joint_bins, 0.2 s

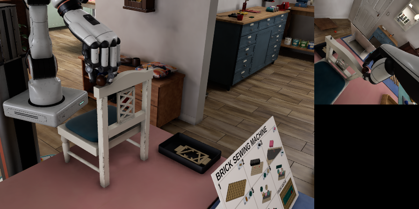R joints 45 12 73 3 77 -66, 562 -367 1146, 0 -1 -100, 99 -11 0, 9, tips 12 44 177, 31 86 179, 9 63 106, -14 58 94, -30 57 84. Torso joints 410. Base. Camera 955 -1099 1460, -26 86 -44, 95 31 5

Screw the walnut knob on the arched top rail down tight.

128 128 128 128 128 128 0 132 127 127 125 128 128 128 128 128 128 128 128 128 128 128 128 128 128 128
